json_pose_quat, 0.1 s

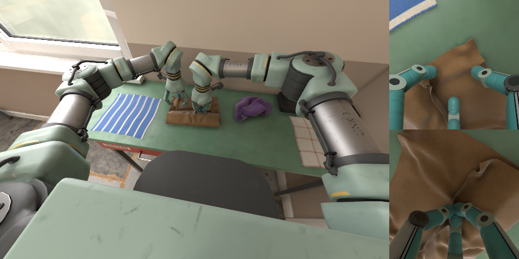R 538 58 770, 15 2 -99, -98 -12 -15, 0, tips 0 -7 148, 7 3 149, -2 4 148. L 578 186 766, 6 1 -100, 99 11 6, 56, tips 0 36 147, 31 -18 146, -31 -18 146. Base. Head 10 56. Camera 97 14 1248, 55 10 -83, 17 -99 0
{"right": {"position": [0.538, 0.058, 0.770], "rotation": [0.057, -0.746, 0.662, -0.051], "gripper": 0.000, "thumb": [0.000, -0.007, 0.148], "index": [0.007, 0.003, 0.149], "middle": [-0.002, 0.004, 0.148]}, "left": {"position": [0.578, 0.186, 0.766], "rotation": [0.019, 0.665, 0.746, 0.023], "gripper": 0.056, "thumb": [0.000, 0.036, 0.147], "index": [0.031, -0.018, 0.146], "middle": [-0.031, -0.018, 0.146]}, "base": [0.000, 0.000, 0.000], "head": [0.173, 0.976]}

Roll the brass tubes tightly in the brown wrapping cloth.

{"right": {"rotation": [0.075, -0.744, 0.661, -0.066], "gripper": 0.052, "thumb": [0.000, 0.025, 0.123], "index": [-0.034, -0.019, 0.108], "middle": [0.034, -0.019, 0.108]}, "left": {"position": [0.603, 0.178, 0.775], "rotation": [0.039, 0.661, 0.748, 0.040], "middle": [-0.031, -0.019, 0.146]}}
